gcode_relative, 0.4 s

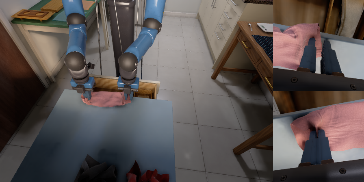R 461 -81 136, 1 0 -100, 0 100 0, 3. L 434 123 134, 0 0 -100, -1 100 0, 15. Base. Camera 892 199 727, -65 -5 -76, -11 99 3

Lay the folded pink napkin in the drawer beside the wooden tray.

T1 G91 G1 X0.0 Y0.0 Z0.0 A0.0 B0.0 C0.0 S3.4
T2 G91 G1 X0.2 Y-0.1 Z-2.2 A0.0 B0.0 C0.0 S6.3
